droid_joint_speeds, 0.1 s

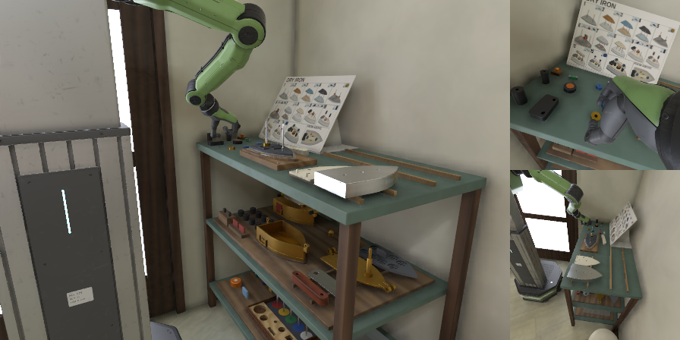R joints -48 67 115 -73 150, 269 -523 847, 33 -11 -94, -7 -99 9, 20, tips 17 22 106, 17 72 108, 6 43 74, -10 40 66. Torso joints 761. Base. Camera -866 -34 1050, 85 -46 -26, -48 -88 -1

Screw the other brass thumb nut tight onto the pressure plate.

[-0.34, 0.25, -0.13, 0.49, 0.17, 0.79, 0.000, 0.000, 0.000, 0.000, 0.000, 0.000, 0.000, 0.000, 0.000, 0.000, 0.000, 0.000, 0.001, 0.000, 0.000, 0.00]
